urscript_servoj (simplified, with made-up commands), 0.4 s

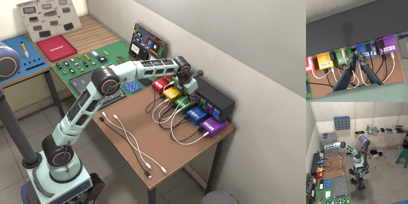R joints 5 39 -4 65 7 56 -11, 724 -71 131, 34 1 -94, 1 -100 0, 10. Torso joints 235. Base. Camera -32 -771 1082, 42 59 -69, 80 -59 -1
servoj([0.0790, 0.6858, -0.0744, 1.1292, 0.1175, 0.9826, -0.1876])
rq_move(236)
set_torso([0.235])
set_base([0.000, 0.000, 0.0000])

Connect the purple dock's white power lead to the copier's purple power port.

servoj([0.0782, 0.6959, -0.0758, 1.1157, 0.1164, 0.9844, -0.1840])
rq_move(255)
